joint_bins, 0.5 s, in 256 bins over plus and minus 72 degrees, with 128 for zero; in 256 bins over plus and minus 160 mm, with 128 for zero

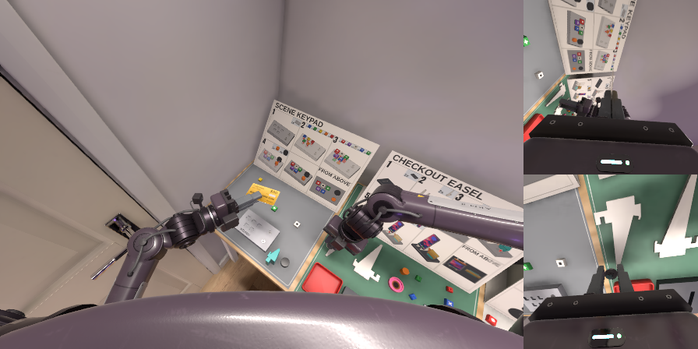R joints 60 65 -99 115 -54 -25 -5, 336 -236 67, 5 9 -99, -68 -73 -10, 23. L joints -22 16 -3 119 -50 2 -69, 407 13 254, 50 -86 -8, 17 0 98, 0. Torso joints 852. Base. Head 0 54. Camera 128 -2 753, 58 0 -81, 0 -100 0

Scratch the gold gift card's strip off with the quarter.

129 154 133 146 159 154 62 0 128 128 128 128 128 128 128 1 128 128 128 128 128 128
